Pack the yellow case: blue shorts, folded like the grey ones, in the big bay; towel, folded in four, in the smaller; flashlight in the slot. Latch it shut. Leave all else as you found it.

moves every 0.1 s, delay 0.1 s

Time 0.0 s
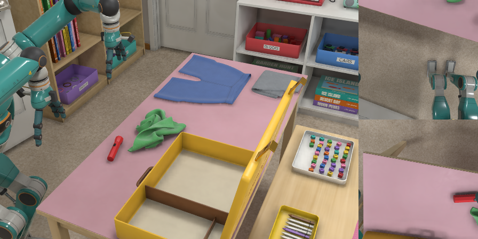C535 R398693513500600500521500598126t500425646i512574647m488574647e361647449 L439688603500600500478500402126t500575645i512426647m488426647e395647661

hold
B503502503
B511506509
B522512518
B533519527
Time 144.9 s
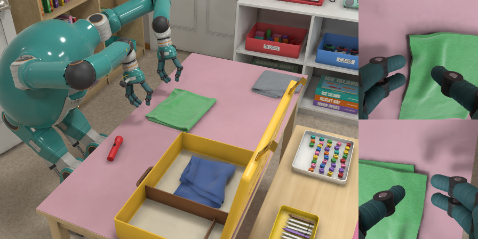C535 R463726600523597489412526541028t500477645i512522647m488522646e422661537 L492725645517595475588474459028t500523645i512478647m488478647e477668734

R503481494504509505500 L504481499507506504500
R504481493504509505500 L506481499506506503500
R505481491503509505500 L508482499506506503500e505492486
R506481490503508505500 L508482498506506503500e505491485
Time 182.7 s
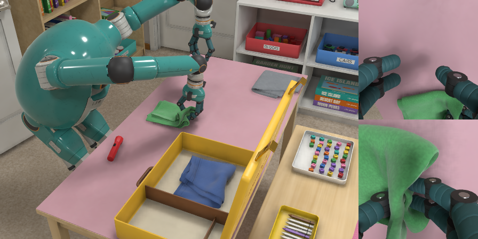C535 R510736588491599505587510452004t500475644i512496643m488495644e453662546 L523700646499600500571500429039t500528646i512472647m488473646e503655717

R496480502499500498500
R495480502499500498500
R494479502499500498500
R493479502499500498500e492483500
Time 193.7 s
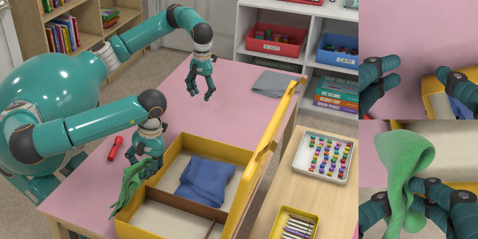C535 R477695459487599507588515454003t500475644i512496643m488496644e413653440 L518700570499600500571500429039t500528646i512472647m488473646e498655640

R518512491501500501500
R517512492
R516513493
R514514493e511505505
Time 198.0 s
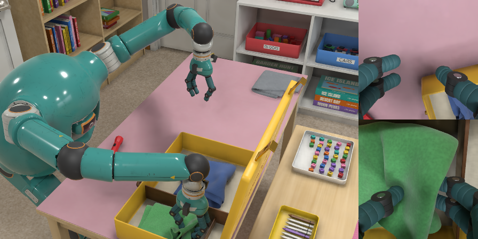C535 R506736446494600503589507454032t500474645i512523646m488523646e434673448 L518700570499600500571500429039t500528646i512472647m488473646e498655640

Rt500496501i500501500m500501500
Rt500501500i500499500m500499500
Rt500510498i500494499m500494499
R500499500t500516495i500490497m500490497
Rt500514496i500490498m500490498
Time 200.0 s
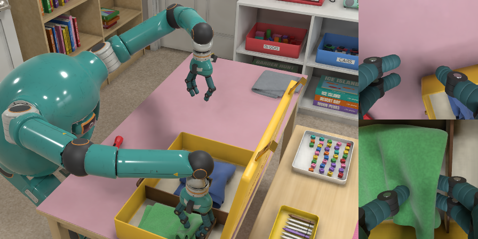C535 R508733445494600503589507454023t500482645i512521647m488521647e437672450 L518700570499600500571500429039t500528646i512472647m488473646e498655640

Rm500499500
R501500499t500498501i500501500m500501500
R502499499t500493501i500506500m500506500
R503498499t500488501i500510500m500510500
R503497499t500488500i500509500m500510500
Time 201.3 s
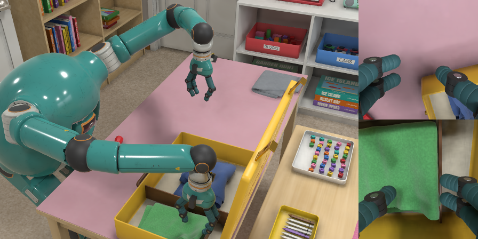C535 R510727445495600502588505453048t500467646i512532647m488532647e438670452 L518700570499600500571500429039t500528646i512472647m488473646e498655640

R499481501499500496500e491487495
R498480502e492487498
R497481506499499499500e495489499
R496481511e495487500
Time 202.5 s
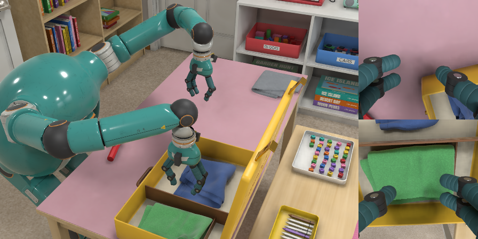C535 R502704460501600500590499457048t500467646i512532647m488532647e428656448 L518700570499600500571500429039t500528646i512472647m488473646e498655640

R487493516
R487495515
R487496513
R487497512e493493498
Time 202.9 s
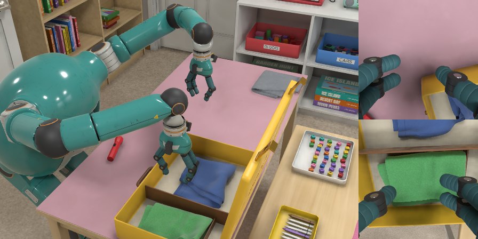C535 R495701468501600500591499458048t500467646i512532647m488532647e423654446 L518700570499600500571500429039t500528646i512472647m488473646e498655640

R491498508
hold
hold
hold
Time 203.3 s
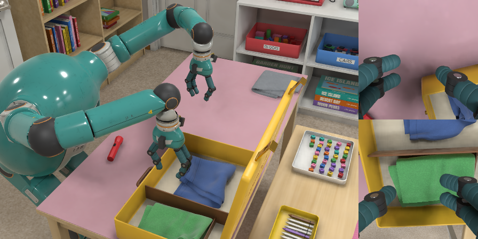C535 R492700470501600500591499458048t500467646i512532647m488532647e422652446 L518700570499600500571500429039t500528646i512472647m488473646e498655640

hold
R494500509500499500500t500501500i500499500m500499500
R487501517500498500500
R483501522500497500500
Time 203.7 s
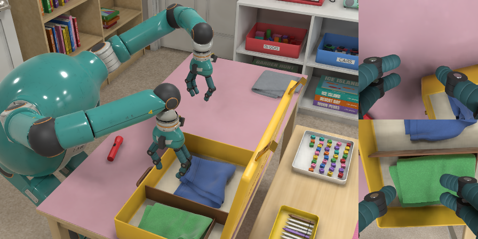C535 R492700472500600500591500458048t500467646i512532647m488532647e421652445 L518700570499600500571500429039t500528646i512472647m488473646e498655640

R482501523t500501500
R481502525500498501500
R479503527500497501500
R478503529501497500500e495494500
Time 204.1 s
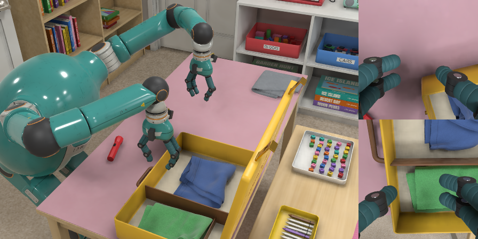C535 R483701483500600499592500462046t500468646i512531647m488531647e418651444 L518700570499600500571500429039t500528646i512472647m488473646e498655640

R478504530501497500500
R477505531501497501500
R477506532500497501500
R477506532500497500500
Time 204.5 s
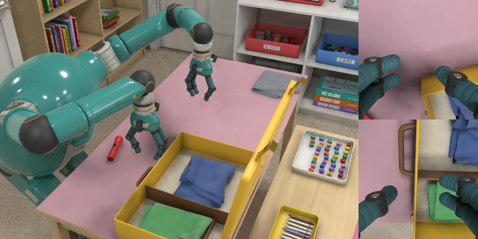C535 R472703496500600500594500466046t500468646i512531647m488531647e418649445 L518700570499600500571500429039t500528646i512472647m488473646e498654640

R476506533501497500500e503492507
R476507533501496501500
R477508533500496501500
R477508534500497500500
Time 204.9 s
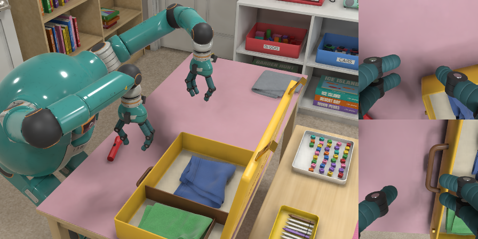C535 R463705508500600500595500470046t500468646i512531647m488531647e419646447 L518700570499600500571500429039t500528646i512472647m488473646e498654640

R476509536501497500500
R476511536501496500500
R477512536500496500500e517491521
R478514534500497500500e517491523
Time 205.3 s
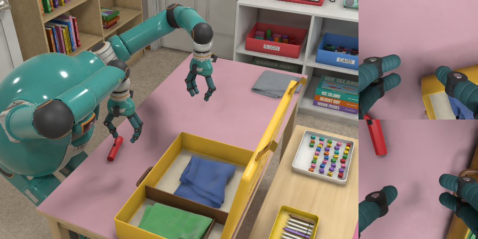C535 R453709523500600500597500475046t500468646i512531647m488531647e425644453 L518700570499600500571500429039t500528646i512472647m488473646e498654640

R480515530501497501500e517495522
R483516525501497501500
R486517520500497500500
R489520515500498500500
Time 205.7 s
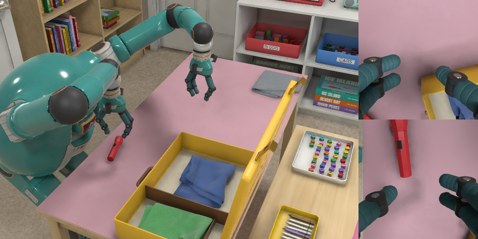C535 R444715536500600500598500480046t500468646i512531647m488531647e433641464 L518700570499600500571500429039t500528646i512472647m488473646e498654640

R492522511
R494524508501499500500
R495524506
R497515503
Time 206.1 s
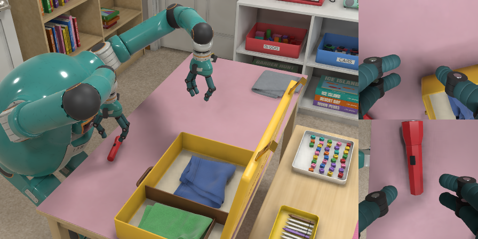C535 R440726542500600500598500482046t500468646i512531647m488531647e440645471 L518700570499600500571500429039t500528646i512472647m488473646e498655640

hold
hold
R500505500t500504500i500496500m500496500
R500511500t500509498i500493499m500493499
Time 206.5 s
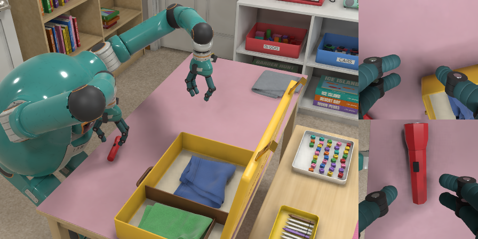C535 R439729542500600500598500482046t500468646i512531647m488531647e441646471 L518700570499600500571500429039t500528646i512472647m488473646e498655640

R500514501500501500500t500503500i500497500m500497500
R500515501t500509497i500492498m500493498e506505506
R500516501t500498501i500501500m500501500e506505506
R500516501m500501500
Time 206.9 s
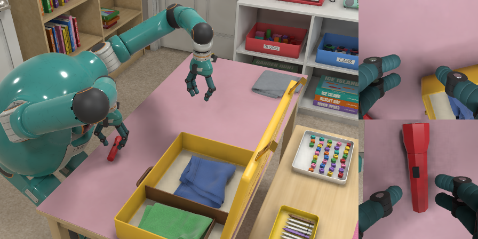C535 R439735543500600500598500481031t500476644i512524646m488525646e444648473 L518700570499600500571500429039t500528646i512472647m488473646e498654640

R500514500
R500511500
R500506500
R500503500
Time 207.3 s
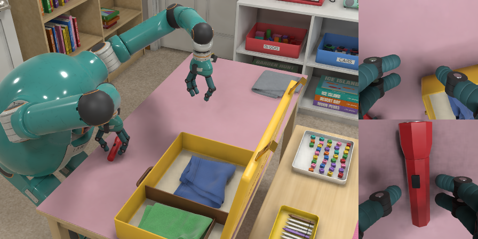C535 R439740543500600500598500481037t500472646i512527646m488526646e446651474 L518700570499600500571500429039t500528646i512472647m488473646e498655640

hold
hold
Rt500505500i500496501m500497501
Ri500496501m500496501
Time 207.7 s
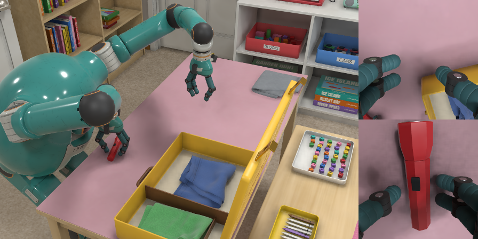C535 R439741543500600500598500481036t500473646i512526647m488526646e446651474 L518700570499600500571500429039t500528646i512472647m488473646e498655640

Rt500506500i500495500m500496500
Rt500505500i500494500m500494500
Rt500505500i500494500m500494500
Rt500505500i500494500m500495500
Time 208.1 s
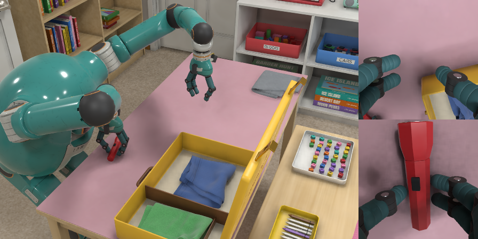C535 R439741543500600500598500481025t500479646i512521647m488521647e446651474 L518700570499600500571500429039t500528646i512472647m488473646e498655640

Rt500501500i500498500m500494500
Rt500508497i500493497m500494498
Rt500516493i500487495m500489495
Rt500523489i500483493m500484493
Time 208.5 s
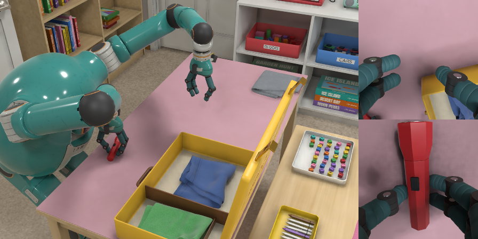C535 R439741543500600500598500481020t500481646i512518647m488518647e446651474 L518700570499600500571500429039t500528646i512472647m488473646e498655640

Rt500522490
hold
hold
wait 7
R501490500
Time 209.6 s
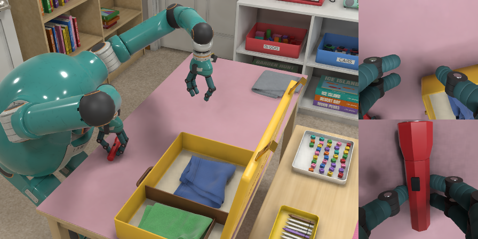C535 R439741543500600500598500481019t500482645i512518647m488518646e446651474 L518700570499600500571500429039t500528646i512472647m488473646e498655640

R501480499
R502475497
R503476496
R504477495500500499500
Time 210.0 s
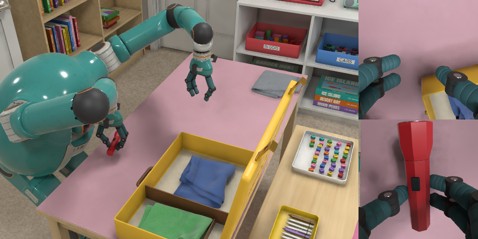C535 R440733542500600500598500481019t500482645i512518647m488518646e443648472 L518700570499600500571500429039t500528646i512472647m488473646e498655640

R504479494499501499500
R505480491499502498500
R507481487499502497500
R510481483499502496500
